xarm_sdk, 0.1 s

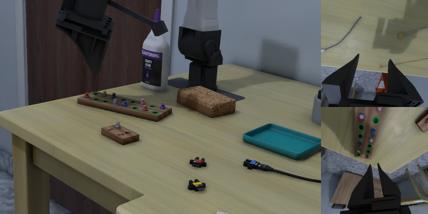R 331 -332 84, 15 -25 -96, 71 70 -7, 16. L 397 296 120, -3 5 -100, 0 100 5, 75. Camera 940 447 337, -67 -67 -32, -72 70 5
right.set_servo_cartesian([331.3, -331.6, 83.8, -176.1, 16.5, 135.5])
right.set_gripper_position(184)
left.set_servo_cartesian([397.1, 295.5, 119.9, 177.2, -1.8, 180.0])
left.set_gripper_position(850)

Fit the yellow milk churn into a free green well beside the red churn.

right.set_servo_cartesian([315.0, -340.1, 73.6, -177.3, 21.4, 124.2])
